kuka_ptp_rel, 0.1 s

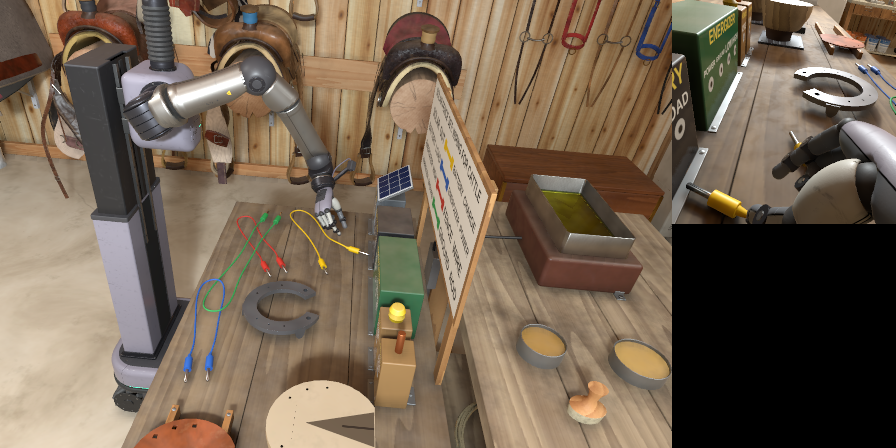R joints 119 -4 15 91 98 63 20, 557 -189 63, 59 -23 -78, -36 -93 0, 15, tips 13 20 105, 13 59 106, 5 37 63, -8 34 56. Torso joints 786. Base. Camera 555 -1248 759, -1 84 -54, 100 6 7

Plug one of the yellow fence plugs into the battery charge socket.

PTP_REL {A1 -0.18, A2 -0.06, A3 -0.02, A4 -0.20, A5 0.01, A6 0.00, A7 -0.01}
